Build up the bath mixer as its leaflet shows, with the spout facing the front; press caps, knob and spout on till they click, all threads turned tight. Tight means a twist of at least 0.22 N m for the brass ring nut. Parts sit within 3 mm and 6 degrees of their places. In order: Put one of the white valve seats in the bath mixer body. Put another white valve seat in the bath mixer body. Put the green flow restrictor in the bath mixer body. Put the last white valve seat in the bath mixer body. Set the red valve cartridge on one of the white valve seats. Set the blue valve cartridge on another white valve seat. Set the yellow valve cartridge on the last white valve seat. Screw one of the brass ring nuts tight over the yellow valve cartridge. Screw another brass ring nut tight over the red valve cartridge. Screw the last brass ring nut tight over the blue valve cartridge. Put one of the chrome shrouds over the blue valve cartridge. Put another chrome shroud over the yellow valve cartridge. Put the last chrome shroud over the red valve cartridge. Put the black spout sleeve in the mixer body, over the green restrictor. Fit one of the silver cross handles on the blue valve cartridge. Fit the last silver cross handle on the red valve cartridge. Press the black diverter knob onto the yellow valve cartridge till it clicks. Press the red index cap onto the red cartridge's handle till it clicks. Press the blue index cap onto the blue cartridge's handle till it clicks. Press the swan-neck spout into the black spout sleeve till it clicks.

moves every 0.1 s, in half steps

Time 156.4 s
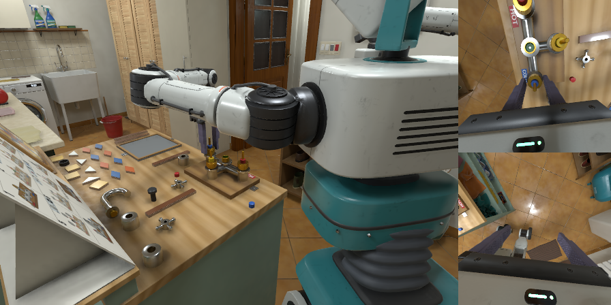C525 R616561458500600500598500519128e684506430 L481605469500600500437500422046e455532399

L500500500500390500500
L500500500500390500500
L499500499500390500500
L500500500500392500500e501494501
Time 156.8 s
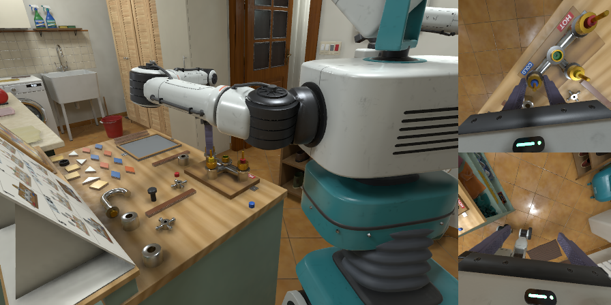C525 R616561458500600500598500519128e684506430 L481605468500600500515500401046e455531398

L500500500500392500500
L500500500500390500500
L500502500499390499500e501496501
L500500500499392499500
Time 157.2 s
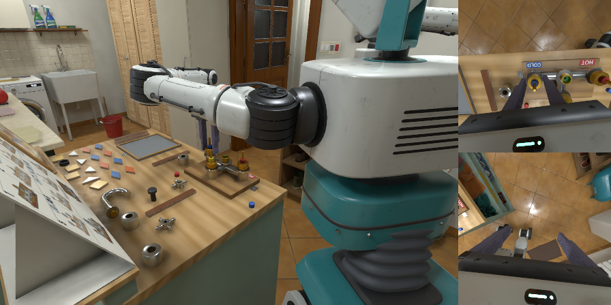C525 R616561458500600500598500519128e684505430 L481606468500600500577500436046e455530399

L500498500500392500500
L501500499500390500500e501494501
L500502500500390500500
L501500501500392500500
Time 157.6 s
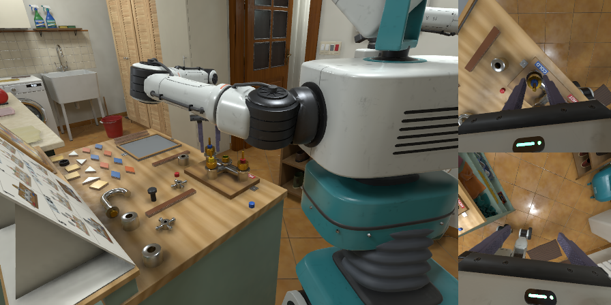C525 R616561458500600500598500519128e684506430 L481606469500600500599500513046e455529399

L500500500500392500500e501496501
L500500500500390500500
L500500500500390500500e501490499
L500500500501390499500
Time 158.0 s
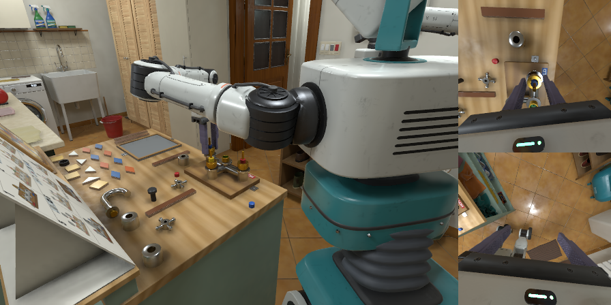C525 R616561458500600500598500519128e684506430 L481606469499600500549500587046e456528399

L500498500501390499500
L500500500499392499500
L500500500499392499500e503492503
L500500500500390500500
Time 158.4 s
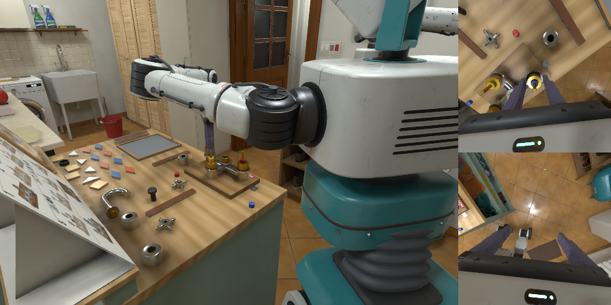C525 R616561458500600500598500519128e684505430 L481605469500600500469500595046e456527399

L500500500501390501500
L500502500500398500500
L500500500500438500500e500494497
L500500500500478500500
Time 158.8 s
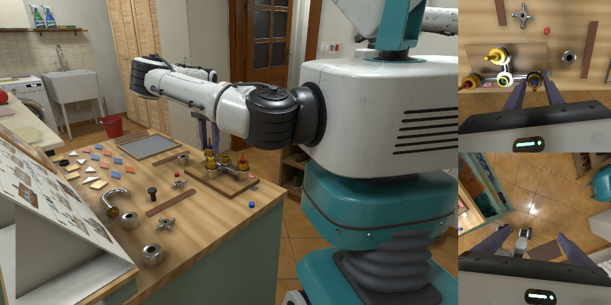C525 R616561458500600500598500519128e684506430 L481606468500600500421500561046e456526399

hold
L500500500500500500479
hold
hold
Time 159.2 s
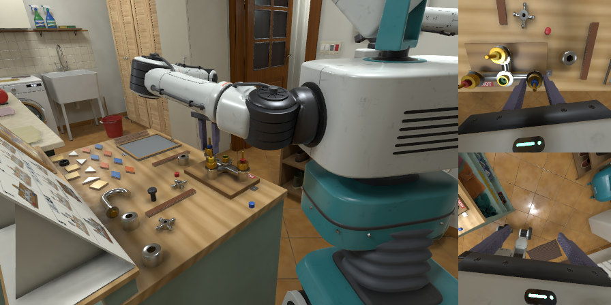C525 R616561458500600500598500519128e684506430 L482606469500600500421500561046e456526399

hold
hold
hold
hold
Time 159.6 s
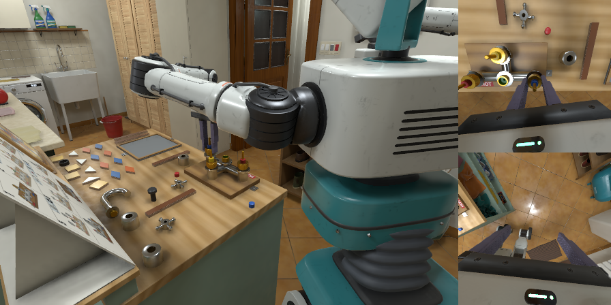C525 R616561458500600500598500519128e684506430 L481606469500600500421500561036e456526399

hold
L500500500500546500500
L500500500500594500500
L500500500500610500500e499504499
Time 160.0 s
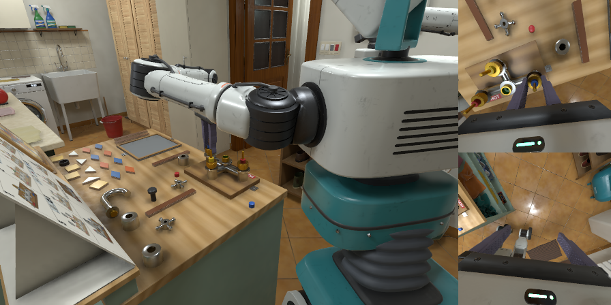C525 R616561458500600500598500519128e684506430 L481606469500600500455500589036e456527399

L500500500500608500500
L500500500500608500500
L500500500500610500500e500500500
L500500500500610500500
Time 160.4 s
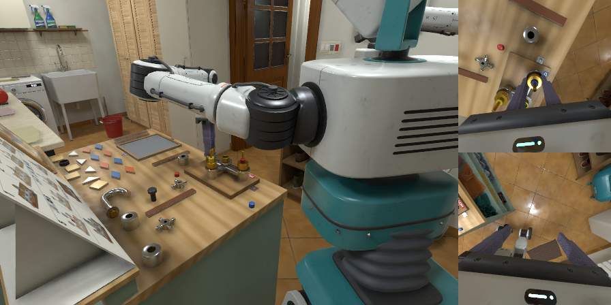C525 R616561458500600500598500519128e684505430 L481606468500600500535500594036e455528399

L500500500500610500500
L500500500500610500500
L500500500500610500500e500502500
L500500500500610500500
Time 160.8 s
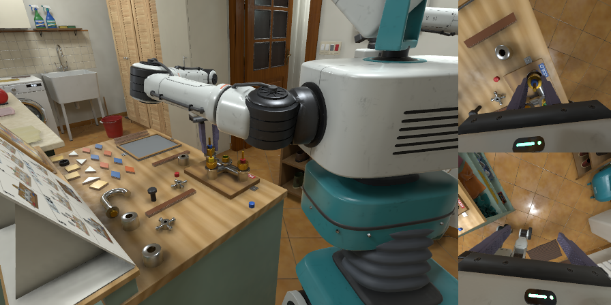C525 R616561458500600500598500519128e684506430 L481606468500600500593500537036e455529399

L501500501500610500500
L501500501500608500500e500502500
L501500501500608500500
L501500501500610500500
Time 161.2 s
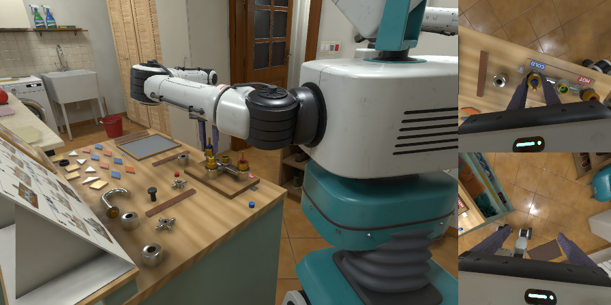C525 R616561458500600500598500519128e684506430 L481606468500600500594500467036e455530399

L501500501500610500500e500500500
L501500501500610500500
L501500501500610500500
L501500501501610499500
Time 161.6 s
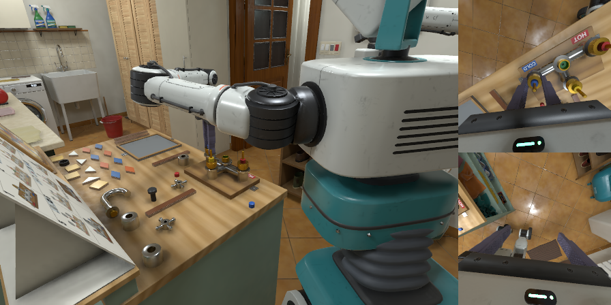C525 R616561458500600500598500519128e684505430 L481606468500600500529500404035e455531399

L501500501501610499500e499502499
L503500500500610500500
L503500500500610500500
L503500500500610500500e500502500
